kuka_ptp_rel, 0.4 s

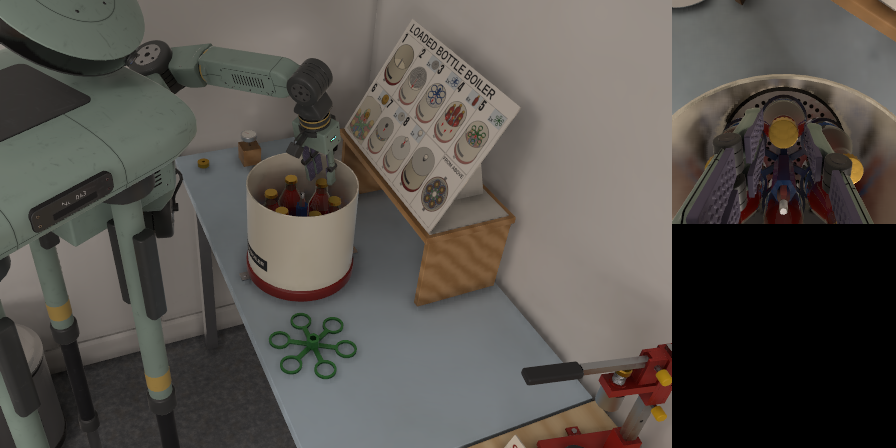R joints -47 104 68 126 79 97 99, 616 -120 959, 24 0 -97, -1 -100 0, 33. Torso joints 610. Base. Camera -390 -830 1810, 65 43 -63, 59 -81 6

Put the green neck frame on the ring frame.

PTP_REL {A1 3.78, A2 5.58, A3 -5.26, A4 -2.01, A5 -8.64, A6 3.08, A7 -8.06}
GRIP(54.5)
